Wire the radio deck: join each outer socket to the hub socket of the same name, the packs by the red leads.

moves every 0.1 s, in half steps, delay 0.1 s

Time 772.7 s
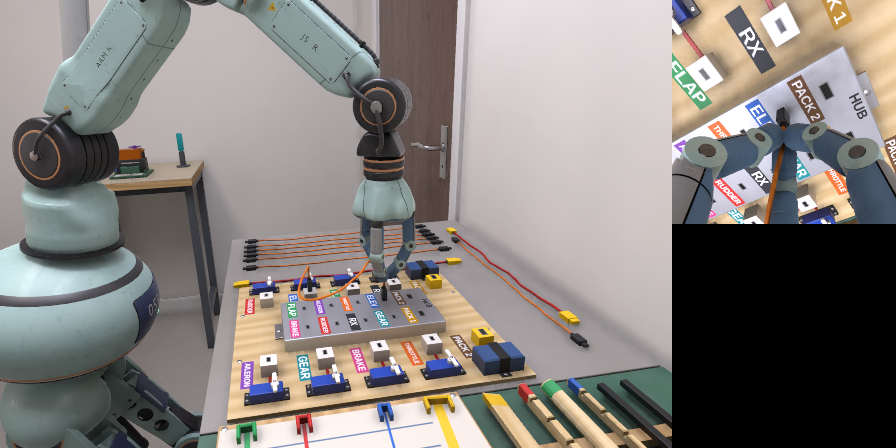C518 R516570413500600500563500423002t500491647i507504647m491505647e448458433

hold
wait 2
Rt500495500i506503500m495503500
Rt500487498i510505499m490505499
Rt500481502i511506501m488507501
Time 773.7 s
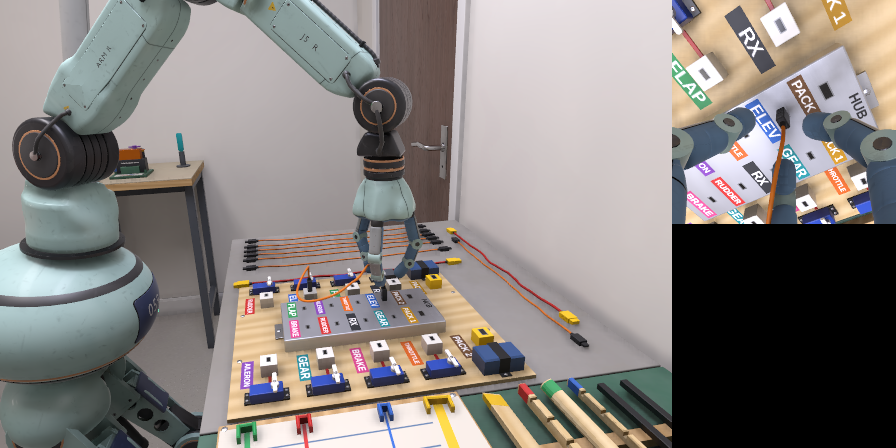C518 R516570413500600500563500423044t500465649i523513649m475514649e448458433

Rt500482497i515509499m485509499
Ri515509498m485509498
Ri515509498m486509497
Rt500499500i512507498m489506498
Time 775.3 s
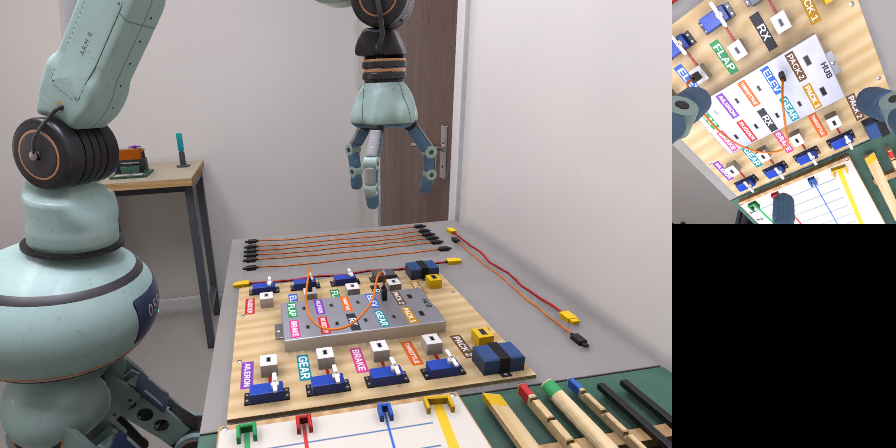C518 R515536414500600500563500423107t500438647i553531647m447530647e436448435

hold
hold
hold
hold
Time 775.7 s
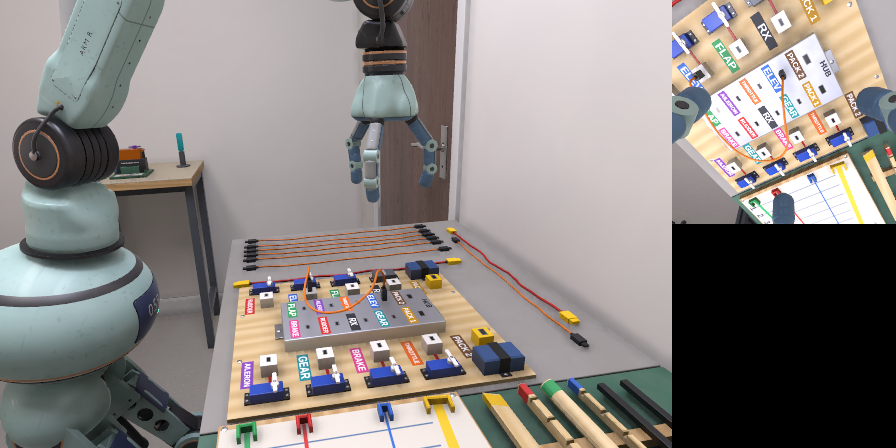C518 R516535413500600500563500423107t500438647i553531647m447530647e436447435

hold
hold
hold
hold
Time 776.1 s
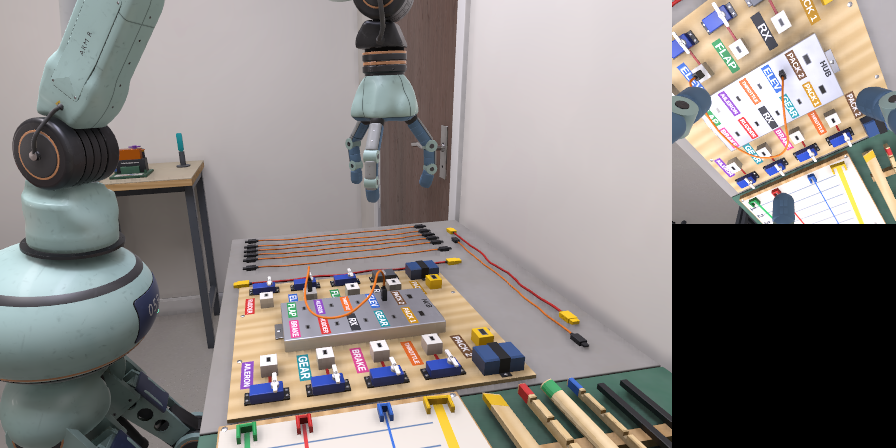C518 R516535414500600500563500423107t500438647i553531647m447530647e436447435

hold
R474508522500488500500t500509500i495497500m505498500
R448518544499474502500t500514500i490494500m509495500
R430522562499464502500m509495500
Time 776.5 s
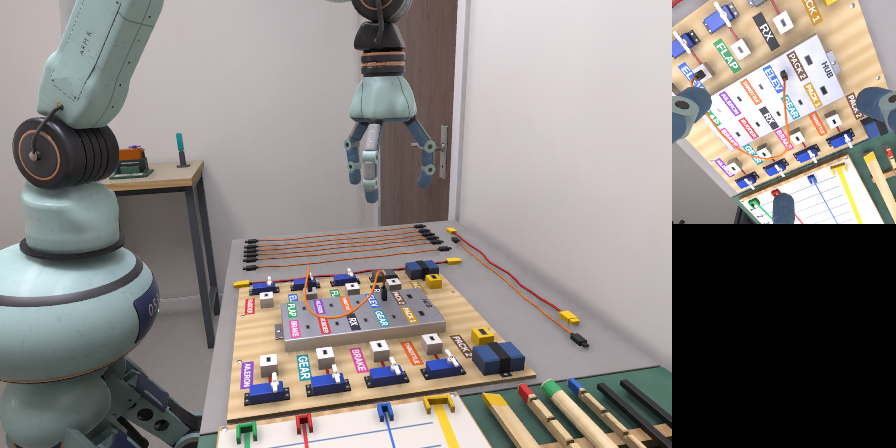C518 R514535415500600501566500425105t500440647i552530647m447530647e434446436

R425524569500460500500i490494500m509495500
R420528569500458500500i490494500m510494500
R418532570501458503500t500502500i490494500m510494500
R420538569501458503500t500510500i496498500m509495500
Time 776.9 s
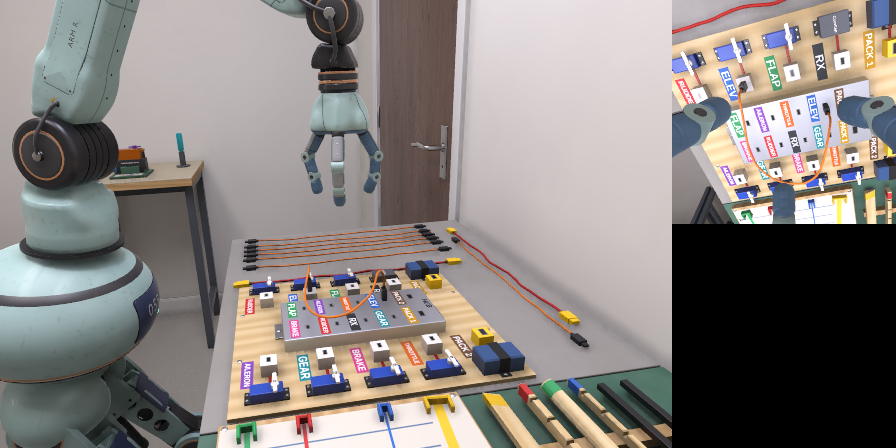C518 R497541429500600500585500447079t500452647i540523647m458524647e422439442

R423544568501460503500i495497500m505497500
R426552565501462503500t500505500m503498500
R430558560501464503500t500503499i495497499m505497499
R431564559501464503500t500502500i499499500m501499500
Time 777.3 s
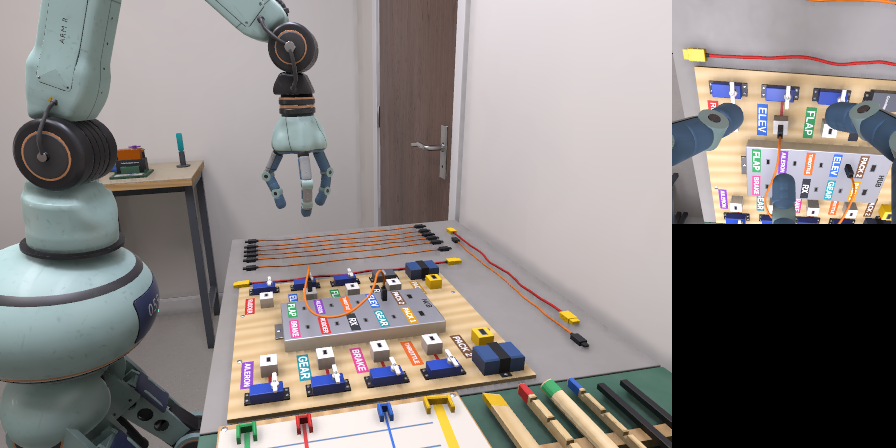C518 R480551444499600499597501475062t500461647i534519647m466519647e413436446

R431566559502464501500
R433566559502466501500m499501500
R437566554502468501500
R451562543501474503500
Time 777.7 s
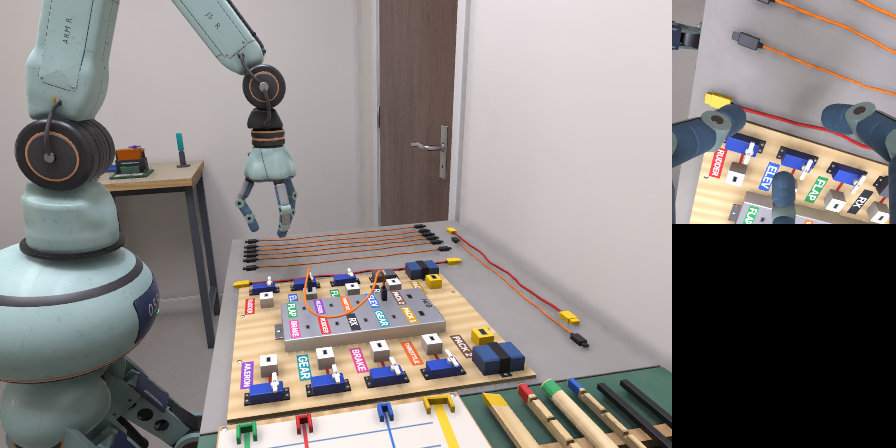C518 R465565456498600499600502501058t500463647i532518647m468518647e413436449

R467552528501482503500
R483532515
hold
R500500500503500499500
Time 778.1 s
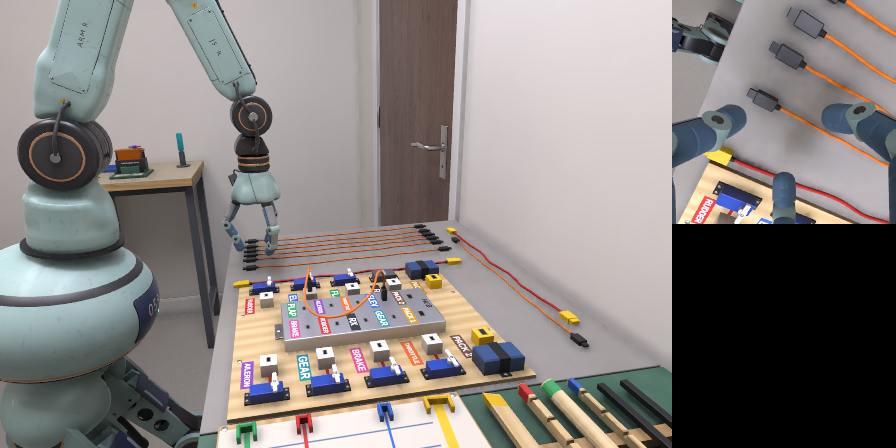C518 R458576463497600499599503516059t500463647i533518647m468519647e419438452

hold
hold
Ri491495500m509495500
Ri489494502m510494502
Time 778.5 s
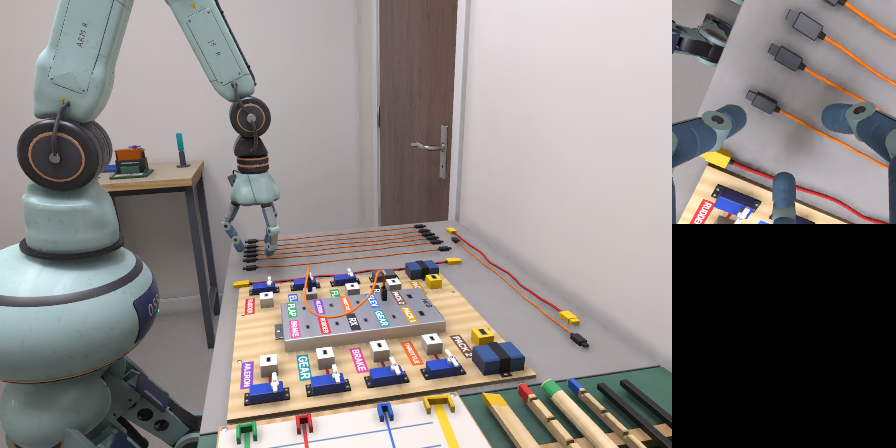C518 R458576463498600500599502516059t500463647i533518647m468519647e419438452

Ri489494502m510494502
Ri488493500m512493500
Ri488493498m513493498
Rm510494498
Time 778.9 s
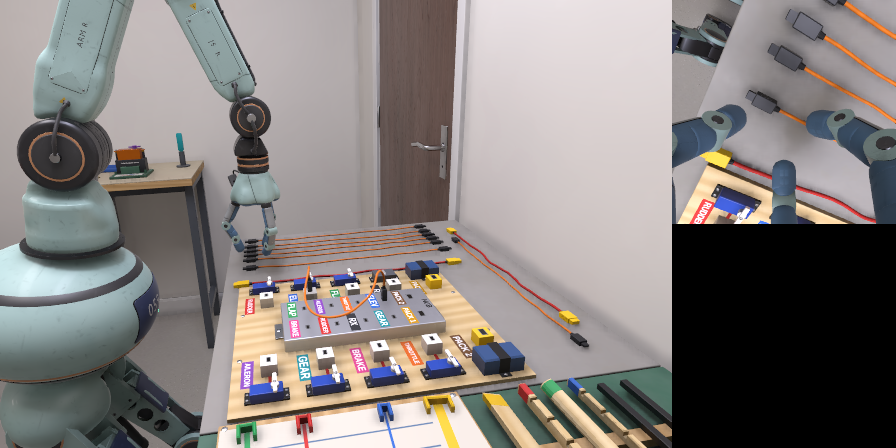C518 R458576463498600500599502516042t500463647i521512649m478513649e419438452

hold
hold
hold
R498518499501498498500
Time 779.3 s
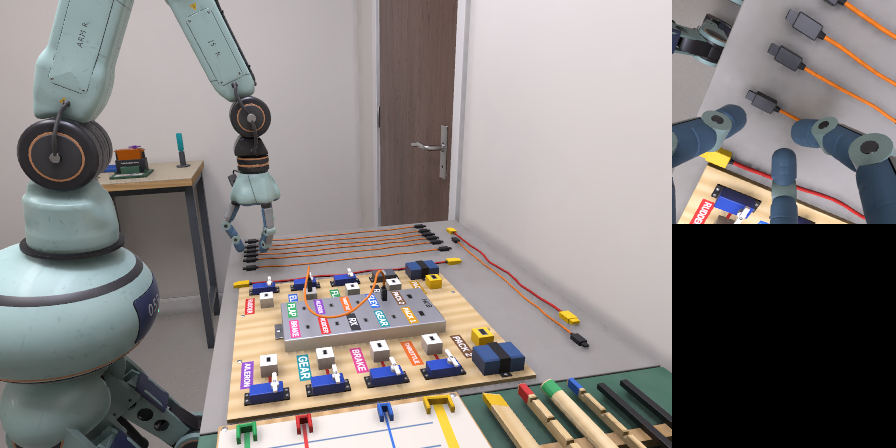C518 R458576463498600500599502516028t500463647i513507647m488507647e419438452

R497536501500494496500
R497540501
R499532502501498498500
R497526501
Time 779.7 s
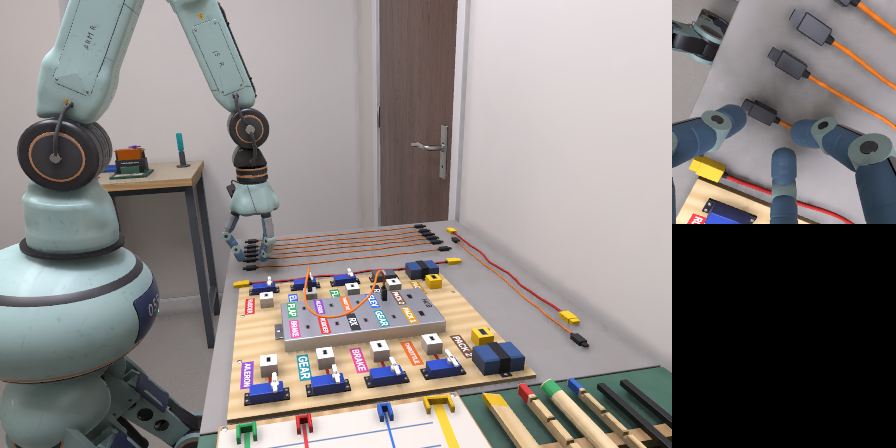C518 R457582463500600500598500518027t500463647i512507647m488507647e424441454

R498520499
R500512500
Rt500499500
Rt500500499
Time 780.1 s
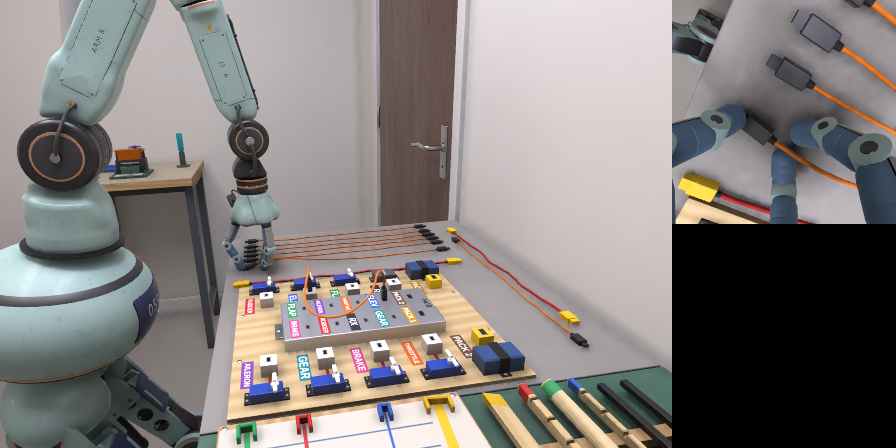C518 R457587463500600500598500519027t500462647i512507647m488507647e428443455

Ri499500500
Rt500501499i493497500m506497500
Rt500502500i490495500m510495500
Rt500503500i490495500
Rt500503500i489495498m511495498
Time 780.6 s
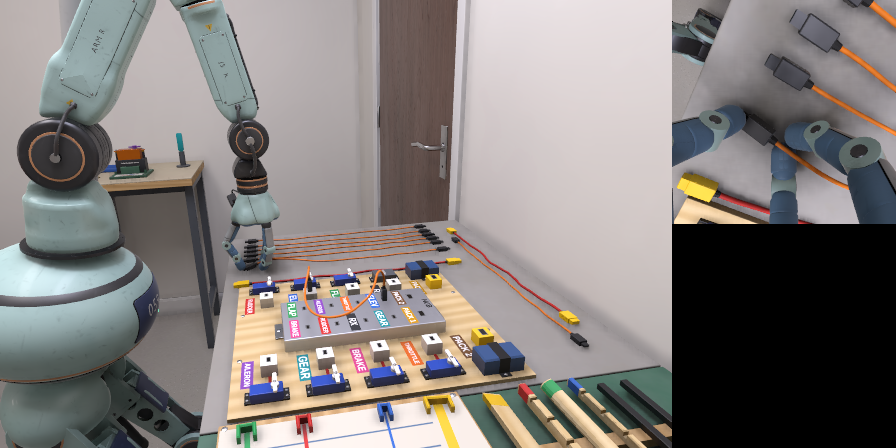C518 R457586463500600500598500519019t500463646i507504647m493504647e428443455

hold
Rt500502501i493498496m507498496
hold
Rt500498500i507505499m498502498
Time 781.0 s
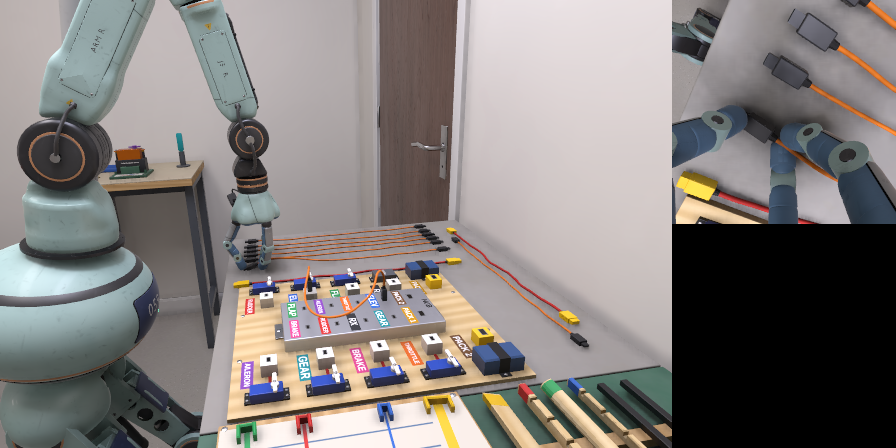C518 R457586463500600500598500519016t500464647i506503648m495502648e428443455

Ri503503498
Rt500497499i501501499
Rt500498499
hold
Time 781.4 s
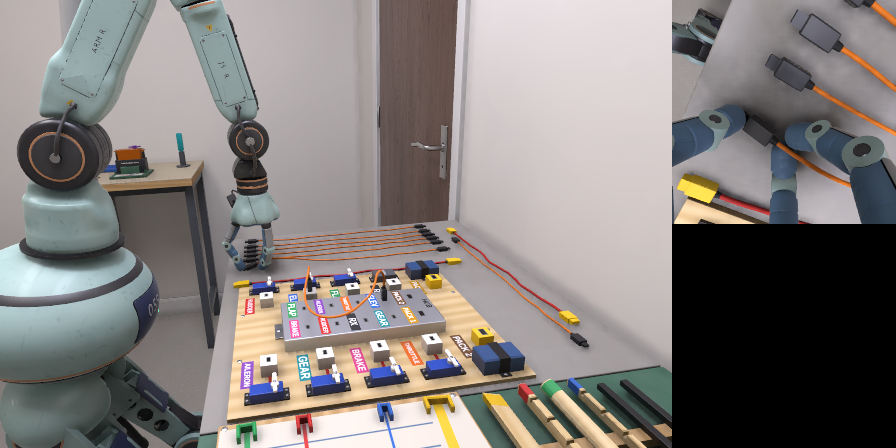C518 R457587463500600500598500519021t500462646i508505646m493504646e428443455

Rt500501500i497499501
Ri496498500
R500500500499500502500t500501501i495498500
R501490498496498509500i495498499
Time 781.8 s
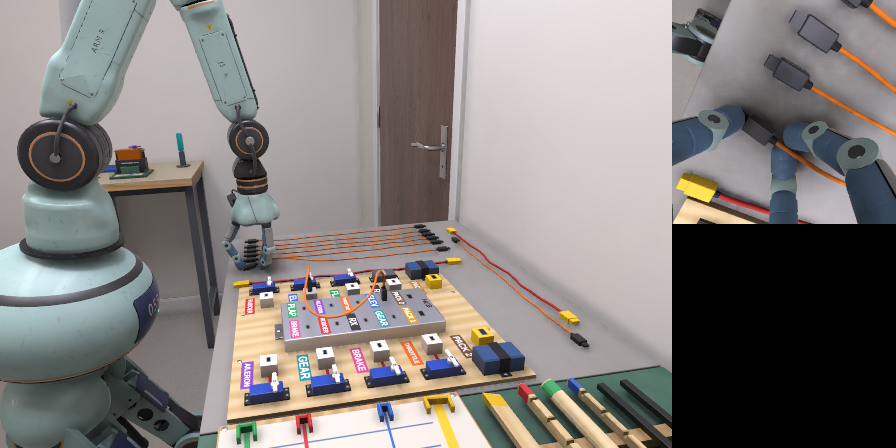C518 R457586463500600500598500519020t500462646i507504647m492504647e428443455

R504478500494496521500i496499499m501500500
R510472502491492539500i500500499
R512472503488490556500i502501499
R511476504488492556500
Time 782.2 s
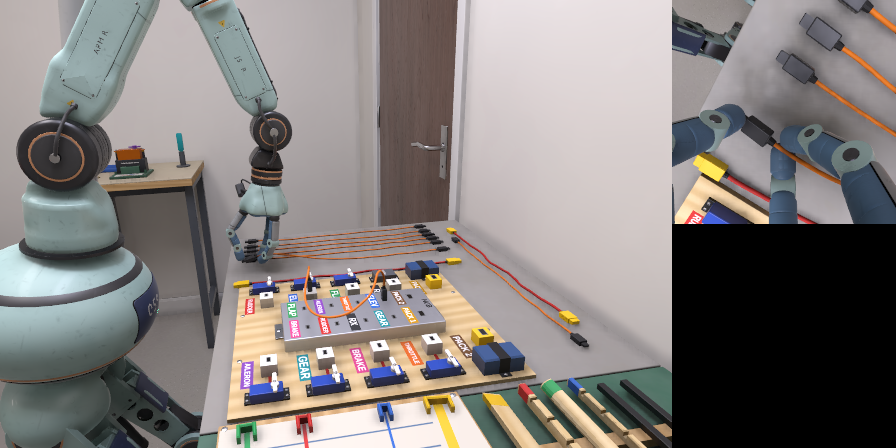C518 R458582463479598494595522522019t500462647i505503647m492504647e430444455

R507480503490492548500
R504490501494496526500
hold
R498500499
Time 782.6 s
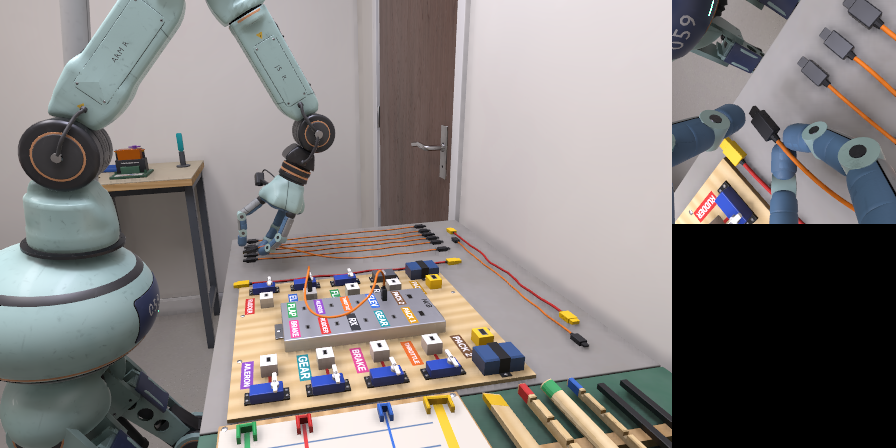C518 R459578464454588487584548524021t500462647i507504646m492504647e440452458

hold
hold
hold
hold
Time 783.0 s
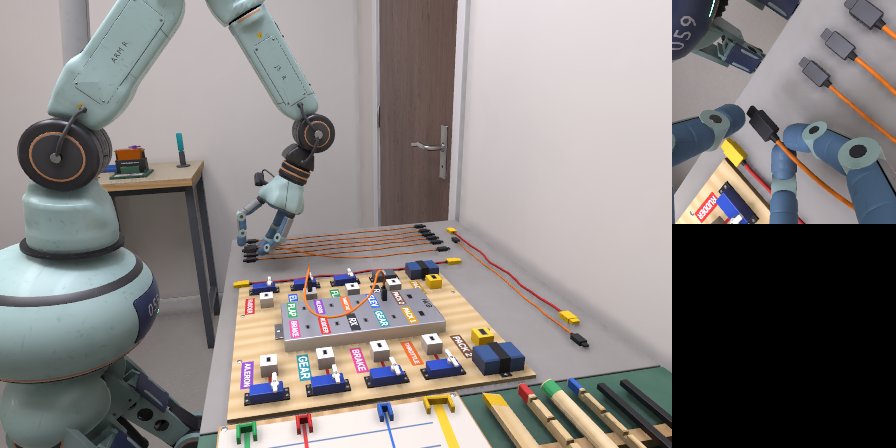C518 R458578463454588487584548524021t500462647i507504646m492504647e440452458

Rt500518501
Rt500513504
Rt500514502
Rt500519498
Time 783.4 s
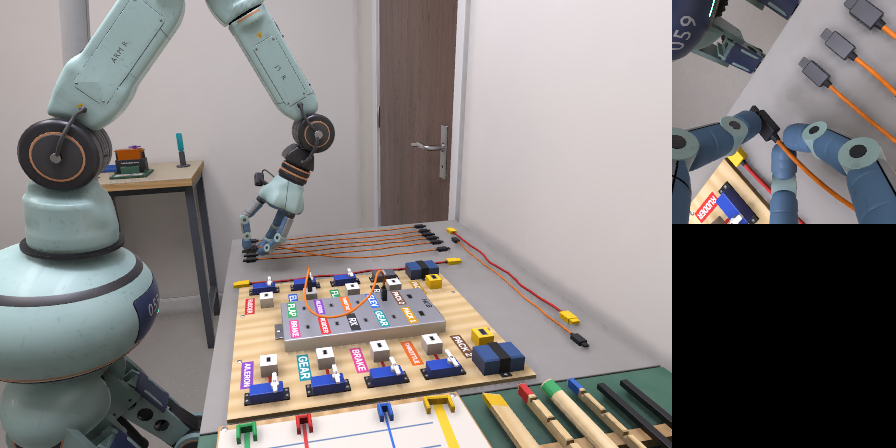C518 R458578463454588487584548524012t500475649i507504646m492504647e440452458

hold
hold
Rt500509497
Rt500509497
